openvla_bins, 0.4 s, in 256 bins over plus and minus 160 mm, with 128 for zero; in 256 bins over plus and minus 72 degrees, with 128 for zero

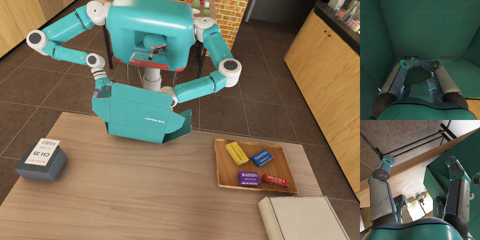R -359 -85 972, 27 96 10, 45 -3 -89, 119, tips 0 -68 124, 68 0 124, 0 64 125, -67 0 124. L -82 47 947, -15 66 74, -67 -62 41, 1, tips 0 5 124, 6 0 122, 0 -9 122, -8 0 123. Base. Camera 1636, 13 -65 -75

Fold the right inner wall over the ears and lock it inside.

145 140 114 128 128 128 170 128 136 128 116 128 129 128 117 128 139 128 128 128 128 128 128 128 128 0 128 128 128 128 128 128 128 128 128 128 128 128 128 128 128
